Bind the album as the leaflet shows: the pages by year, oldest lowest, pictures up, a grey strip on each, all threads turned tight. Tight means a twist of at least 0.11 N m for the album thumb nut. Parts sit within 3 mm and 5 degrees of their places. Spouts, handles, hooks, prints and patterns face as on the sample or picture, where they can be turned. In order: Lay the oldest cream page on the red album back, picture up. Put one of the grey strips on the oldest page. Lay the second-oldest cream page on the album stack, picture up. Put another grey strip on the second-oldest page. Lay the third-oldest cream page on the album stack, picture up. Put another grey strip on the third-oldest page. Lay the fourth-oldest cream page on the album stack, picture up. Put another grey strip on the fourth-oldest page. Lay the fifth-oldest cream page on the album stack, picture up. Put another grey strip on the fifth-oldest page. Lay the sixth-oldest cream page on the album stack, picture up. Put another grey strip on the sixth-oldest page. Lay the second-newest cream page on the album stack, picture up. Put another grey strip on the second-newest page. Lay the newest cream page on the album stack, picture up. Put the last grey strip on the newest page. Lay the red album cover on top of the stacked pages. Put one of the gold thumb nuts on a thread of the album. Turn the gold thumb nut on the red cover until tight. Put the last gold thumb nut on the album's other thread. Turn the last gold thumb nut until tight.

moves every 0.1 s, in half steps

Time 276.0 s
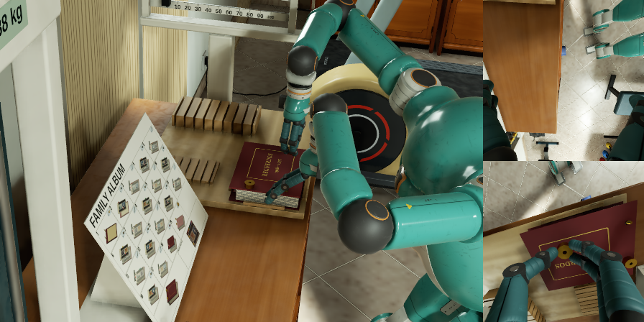C532 R545749670500600502467502406016t500483645i512516646m488516646e573686740 L553738590499600500599501485126t500600627i512399630m488400630e565695518

R490500404497464499500
R490500404499464498500
R491500406500464500500
R491504416500466500500
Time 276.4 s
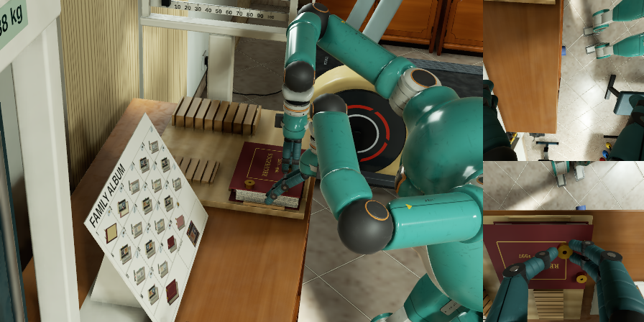C532 R542750649501600502493502400016t500483645i512516646m488516646e555686723 L553738590499600500599501485126t500600627i512399630m488400630e565695518

R494510433498472501500e459500437
R496518458498484501500
R498522481498486501500
R498518496500452500500
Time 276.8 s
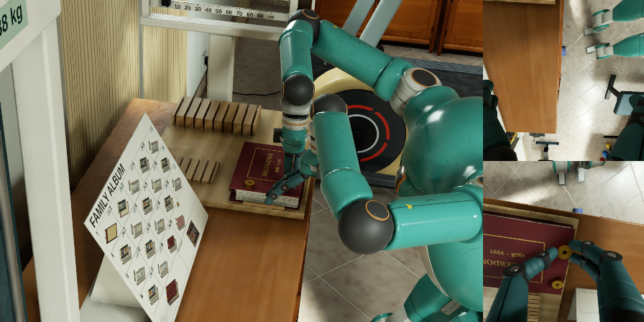C532 R542754641501600502511502401016t500483645i512516646m488516646e549687714 L553738590499600500599501485126t500600627i512399630m488400630e566695518

R498506501500412500500
R498500501500394500500e498508501
R500500500498390501500
R500500500500388500500
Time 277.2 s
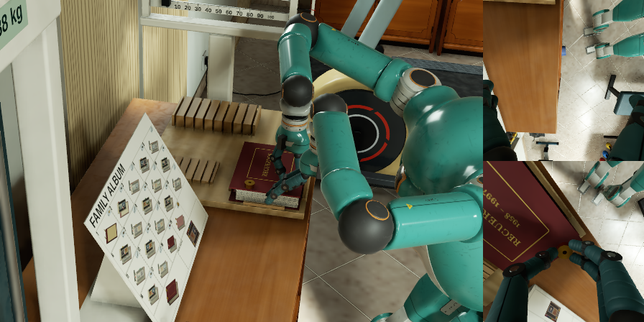C532 R541754641500600501571501430016t500483645i512516646m488516646e548690714 L553738590499600500599501485126t500600627i512399630m488400630e566695518

R500500500500390500500e497510499
R499500498500390500500
R499500498500388500500
R499498498501390502500e496510500
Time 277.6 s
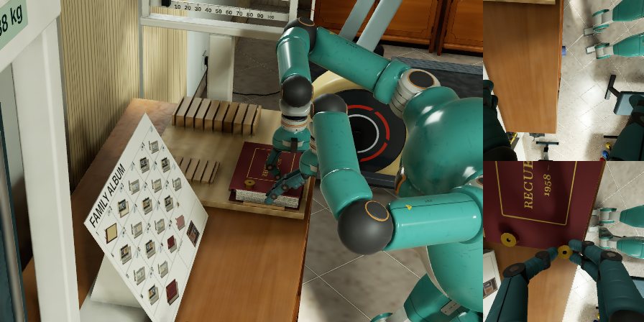C532 R541754641501600502599499516016t500483645i512516646m488516646e547693714 L553738590499600500599501485126t500600627i512399630m488400630e565695518

R500500500501398502500
R500500500500436500500
R500502500500476500500
R500500500500496500500
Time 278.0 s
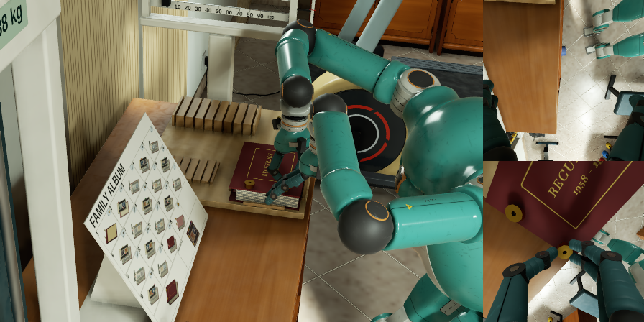C532 R541754641500600502585499553016t500483645i512516646m488516646e547694714 L553738590499600500599501486126t500600627i512399630m488400630e566695518

hold
hold
R497506499
R496512500
R496514500i500494498m500491496
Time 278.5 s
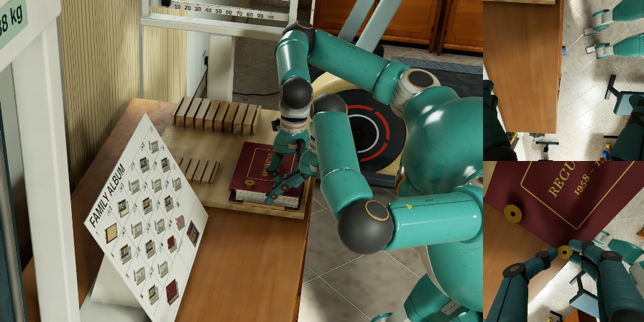C532 R541755641500600502585499553016t500483645i512516646m488516646e546695714 L553738590499600500599501485126t500600627i512399630m488400630e565695518

R497512499500506500500e500496500
R500508500500542500500
R500502500500582500500
R500500500500600500500
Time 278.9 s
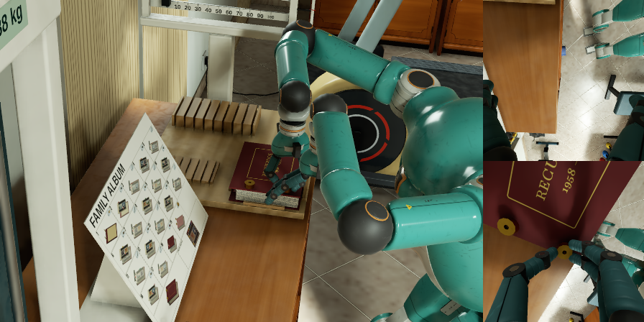C532 R540757641501600502597499524016t500483645i512516646m488516646e546694714 L553738591499600500599501485126t500600627i512399630m488400630e565695518

R500500500500604500500
R500500500500604500500e503488501
R500500500500604500500
R500500500500604500500
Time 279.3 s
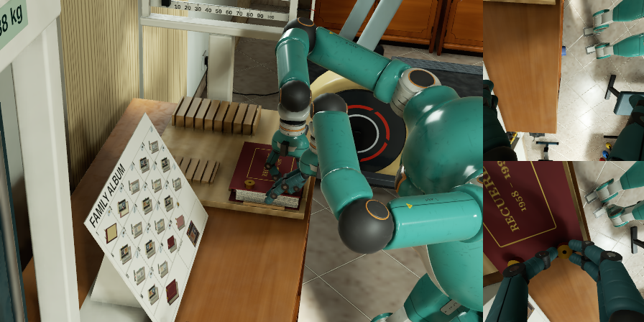C532 R540757641501600502586500449016t500483645i512516646m488515646e547692714 L553738591499600500599501486126t500600627i512399630m488400630e566695518

R500500500500602500500e503492503
R500500500500604500500
R500500500500604500500e504486498
R500500500500604500500
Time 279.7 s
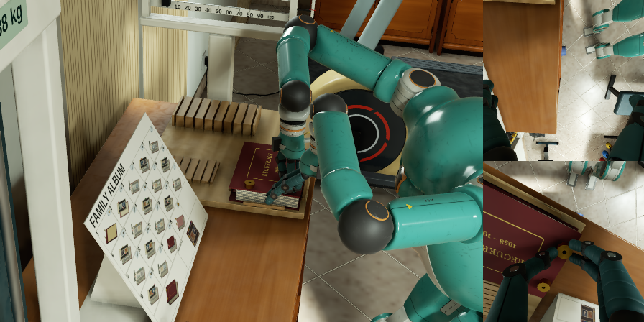C532 R541757642501600502527501404016t500483645i512516646m488515646e547690714 L553738591499600500599501485126t500600627i512399630m488400630e565695518

R499500498500604500500
R499500498500602500500
R499500498500604500500e503486497
R499500498500602500500
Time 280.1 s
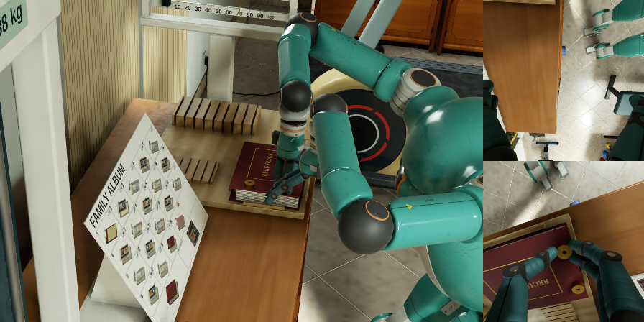C532 R541757641501600502460502408016t500483645i512516646m488515646e548688714 L553738591499600500599501485126t500600627i512399630m488400630e565695518

R499500498500602500500
R499500498500604500500
R500500500500604500500t500510496m500493498e503488497
R499502498500602500500
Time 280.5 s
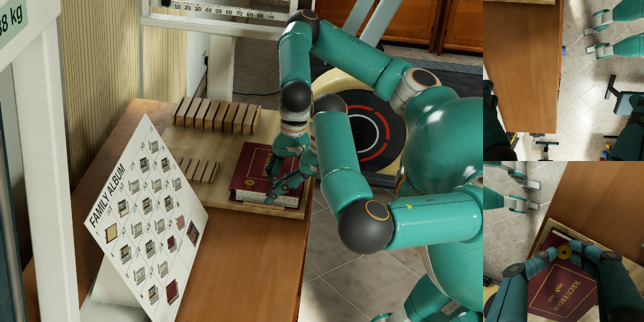C532 R541757641501600502404501471016t500483645i512515646m488515646e548686713 L553738591499600500599501486126t500600627i512399630m488400630e566695518

R499502498500604500500
R499500498500604500500e503488497
R499500498500604500500
R498500501500602500500
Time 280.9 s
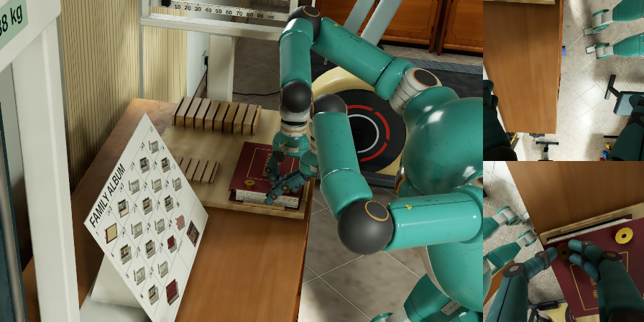C532 R541757641501600502412500547016t500483645i512515646m488516646e549684712 L553739591500600500599500485126t500600627i512399630m488400630e565696518

R498502501500602500500e503488497
R500502500500604500500
R500500500500598500500
R500502500500562500500
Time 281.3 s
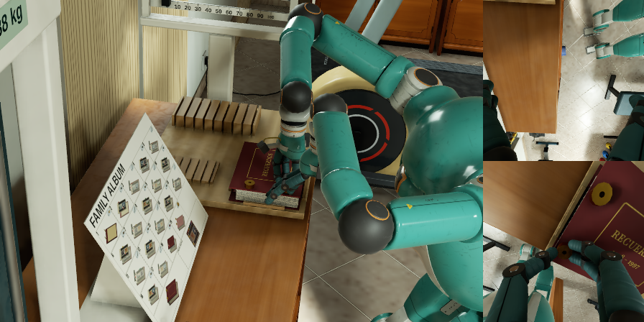C532 R541757641500600501467499594016t500483645i512515646m488516646e549682712 L553738590499600500599501486126t500600627i512399630m488400630e566695518

hold
R500500500500504500500
hold
hold
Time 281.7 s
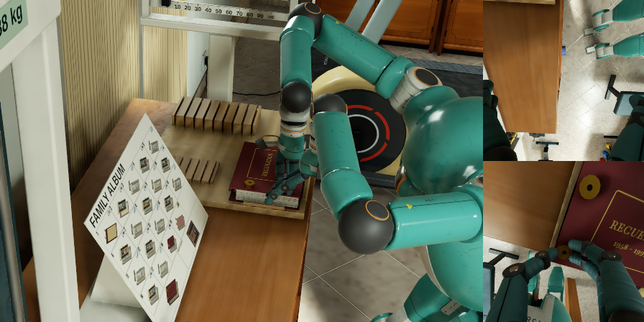C532 R541757641500600502477499597016t500483645i512515646m488516646e549682712 L553738590499600500599501485126t500600627i512399630m488400630e566695518

Rt500508497i500496499m500494498
R500502500500494500500t500503499i500498499m500498499
R503502501500456500500t500499500i500501500m500501500e500502500
R503500501500414500500t500498500i500502500m500502500
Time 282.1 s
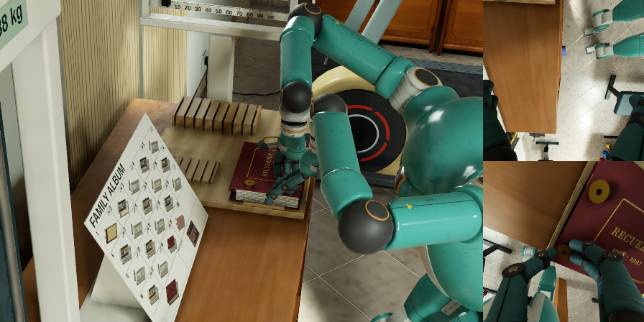C532 R541757641500600502455499589019t500481645i512517646m488517646e549682712 L553738590500600500599501485126t500600627i512399630m488400630e566695518

R501500502500394500500t500497500i500503500m500503500
R498500501500390500500m500503500e497512503
R500500500500388500500t500498500
R500500500500390500500i500502500m500502500e499506503
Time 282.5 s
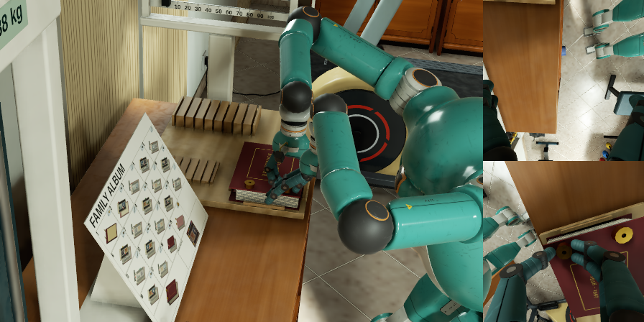C532 R541757641500600502408500538024t500479645i512519646m488519646e549685713 L553738591499600500599501485126t500600627i512399630m488400630e565695518

R501500502500388500500
R501500502500390500500t500499500i500502500m500502500
R501500502500388500500
R498500501500390500500e499506503
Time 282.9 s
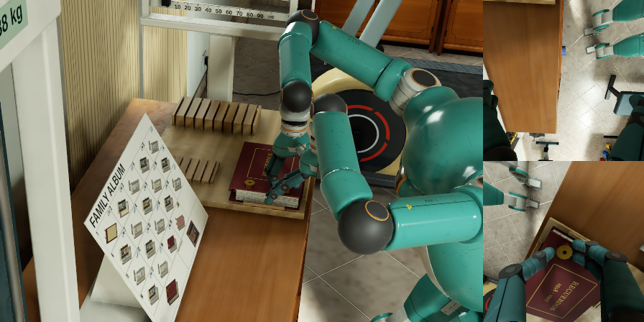C532 R541757641500600501409501458026t500478645i512521646m488521646e548687714 L553738591499600500599501485126t500600627i512399630m488400630e565695518

R498500501500390500500t500499501m500501501
R498500501500388500500
R498500501500388500500e498508501
R500500500500388500500
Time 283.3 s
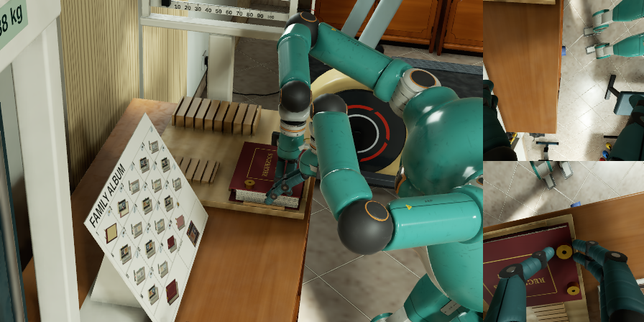C532 R541757641501600501481501402028t500477646i512521646m488522647e548689714 L553738591499600500599501485126t500600627i512399630m488400630e565696518

R500500500501390502500
R500500500501390502500
R497500499500390500500e498506501
R497500499500388500500
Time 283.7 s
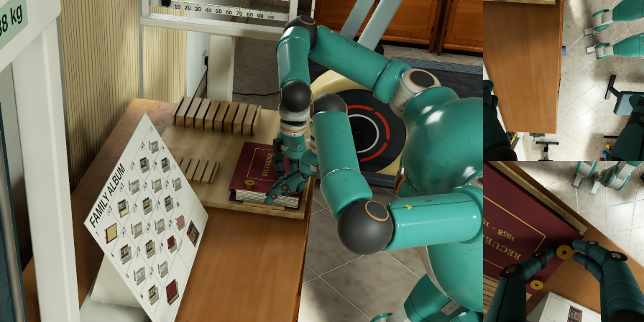C532 R540757641500600501559501419028t500477646i512521646m488522647e547691714 L553738591499600500599501486126t500600627i512399630m488400630e565695518

R499500498500390500500
R502502499500390500500e497510499
R500500500500388500500
R500500500500390500500
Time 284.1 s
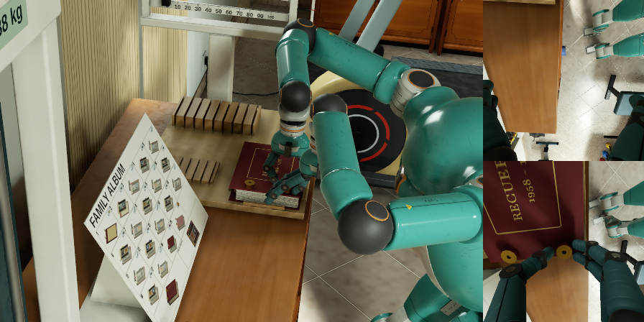C532 R541757641501600501599499489028t500477646i512521646m488522647e547693714 L553738590499600500599501485126t500600627i512399630m488400630e565695518

R499500498500390500500e497508499
R499500498501388502500
R500500500501388502500
R502502499500388500500e498508501
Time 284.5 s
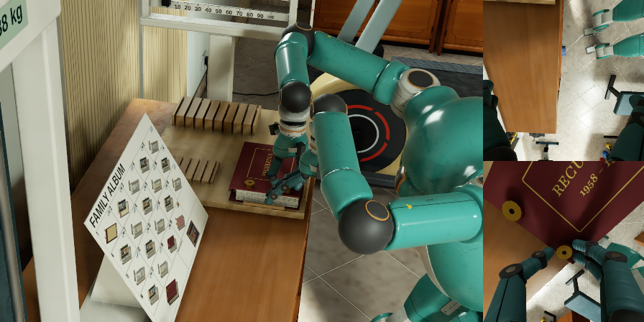C532 R541757641500600502582499558028t500477646i512521646m488522647e546696714 L553738590499600500599501485126t500600627i512399630m488400630e566695518

R502500499500390500500
R500498500500396500500t500505500i500497501m500495500
R500498500500436500500t500506500i500496501m500494500
Rt500506500m500494500
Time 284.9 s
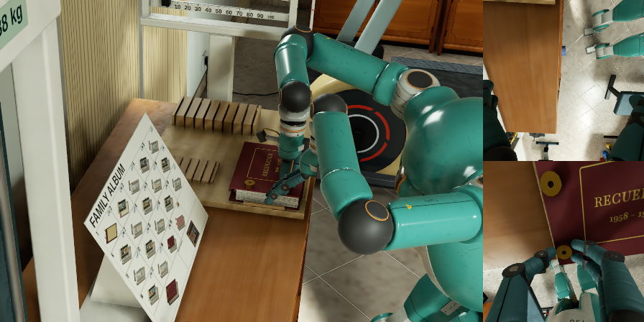C532 R541757641500600502526498597021t500481646i512519647m488518647e546697714 L553738591499600500599501485126t500600627i512399630m488400630e565695518

R500500500500500500500t500501500i500494500m500495500
R500500500500512500500t500504498i500497499m500497499
R500502500500548500500t500509496i500495497m500495497e502488499
R500502500500588500500t500513495i500493497m500492496
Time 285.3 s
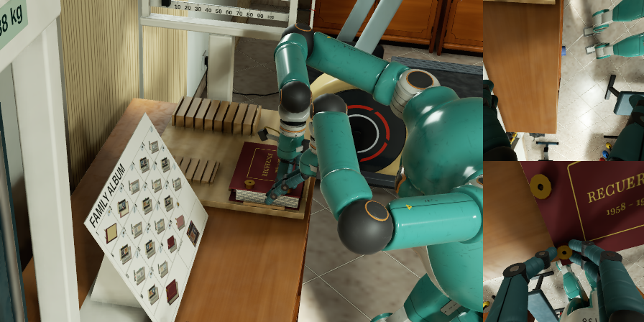C532 R541757641500600502548498587017t500483645i512516646m488516646e546696714 L553738591500600500599501485126t500600627i512399630m488400630e565695518

R500500500500608500500
R501498502500610500500t500508497i500496498m500494498
R501498502500610500500
R501500502499612498500e504486498
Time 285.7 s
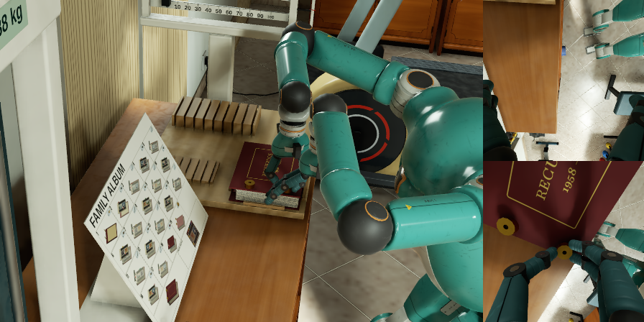C532 R540757641500600502597499524016t500483645i512516646m488516646e546695714 L553738590499600500599501486126t500600627i512399630m488400630e565695518

R501500502499612498500t500509497i500495499m500493498
R500500500500612500500t500510496i500494498
R500500500500612500500t500508497i500496499m500494498
R502498499500610500500e502488499
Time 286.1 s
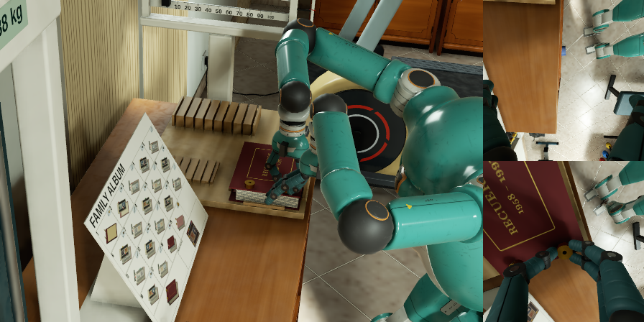C532 R540757641501600501583500444016t500483645i512516646m488516646e547693714 L553738591500600500599501485126t500600627i512399630m488400630e566695518

R502498499500610500500
R502500499500610500500
R502500499500612500500t500509497i500495499e504486500
R500500500500612500500t500510497m500493498
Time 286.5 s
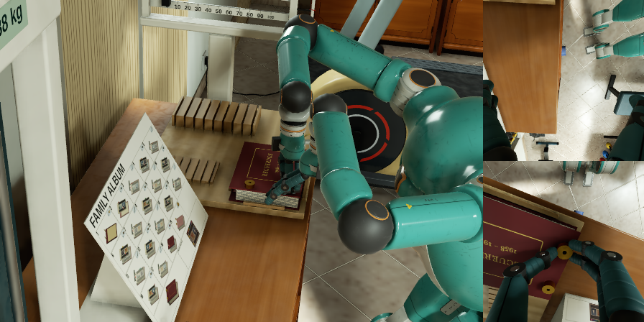C532 R541758642500600502515502401016t500483645i512516646m488516646e547690714 L553739591500600500599500485126t500600627i512399630m488400630e566695518

R502498499500612500500t500509497m500494498
R501498497500610500500t500510497i500494498m500493498
R499500498500610500500t500508497i500496498m500494498e502488499
R499500498500612500500
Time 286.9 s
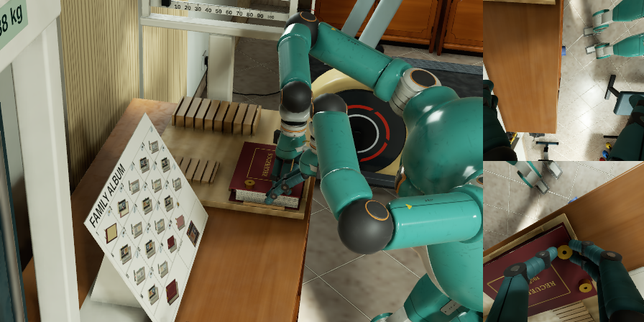C532 R541757641500600502437502422016t500483645i512516646m488516646e548689714 L553738591499600500599501486126t500600627i512399630m488400630e565695518

R499500498500612500500e504484498
R499500498498612501500t500509497
R499500498498610501500t500510496i500495498m500493497
R500500500500612500500t500511495i500494498m500492497
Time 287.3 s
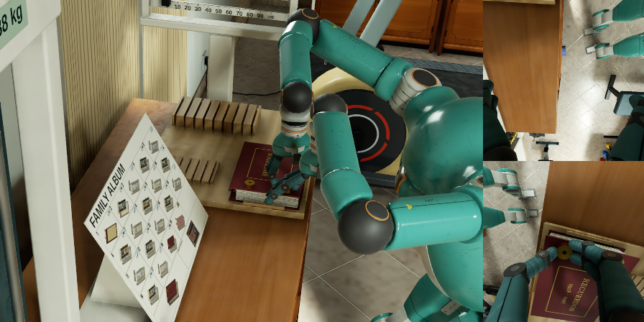C532 R541757641500600501401500484016t500483645i512516646m488516646e548686713 L553738591499600500599501485126t500600627i512399630m488400630e565695518

R499500498500610500500t500512495e503486497
R499500498500612500500t500508497i500496499m500494498
R500500500500610500500
R498500501499610498500t500509497i500495499m500493498e504486494
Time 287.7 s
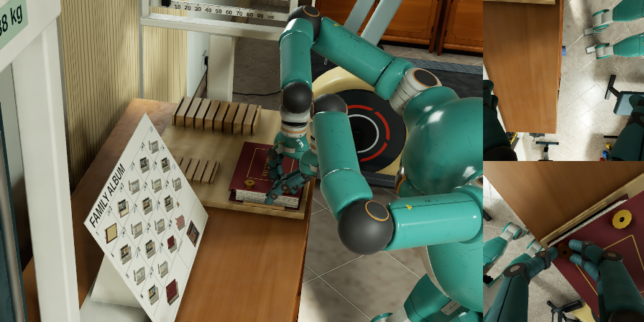C532 R541757641500600502428499570016t500483645i512516646m488516646e549684712 L553738590499600500599501485126t500600627i512399630m488400630e565695518

R498500501499610498500t500508497m500494498
R500500500500602500500i500496498
R500500500500566500500
R500500500500524500500
